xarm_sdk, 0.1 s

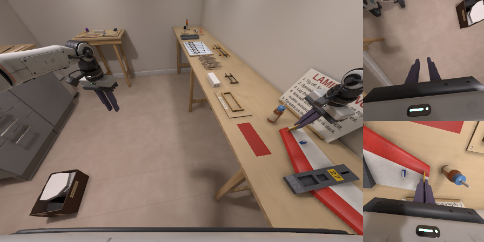R 508 -552 70, 14 -9 -99, 98 18 12, 3. L 593 339 98, 0 0 -100, 12 99 0, 26. Base. Head 0 49. Camera 148 0 507, 66 0 -75, 0 -100 0
right.set_servo_cartesian([508.4, -551.9, 69.9, 173.1, 6.3, 99.7])
right.set_gripper_position(18)
left.set_servo_cartesian([592.9, 339.3, 98.0, -179.9, 0.3, 172.8])
left.set_gripper_position(171)
base.move(0.0, 0.0, 0.0)
head.move(0.1, 48.6)

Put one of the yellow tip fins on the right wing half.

right.set_servo_cartesian([512.2, -551.1, 67.0, 176.8, 4.7, 100.0])
right.set_gripper_position(0)
left.set_servo_cartesian([593.3, 339.5, 97.6, -179.8, 0.2, 172.8])
base.move(-0.2, 0.0, 0.0)
head.move(-0.1, 48.6)
